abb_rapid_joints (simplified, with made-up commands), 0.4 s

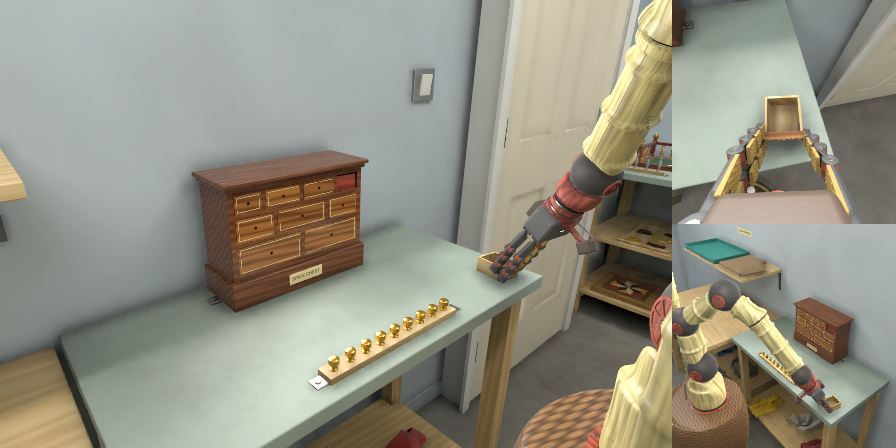R joints 35 -10 54 99 57 24 -94, 520 -226 33, 49 7 -87, 15 -99 0, 56. Torso joints 97. Base. Camera -142 471 462, 86 -36 -35, -39 -92 0
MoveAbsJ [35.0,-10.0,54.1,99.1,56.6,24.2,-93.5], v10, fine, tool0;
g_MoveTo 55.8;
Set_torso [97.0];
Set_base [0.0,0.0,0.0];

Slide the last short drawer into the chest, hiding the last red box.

MoveAbsJ [25.1,-11.2,42.5,107.2,46.5,22.6,-74.4], v300, fine, tool0;
g_MoveTo 45.1;
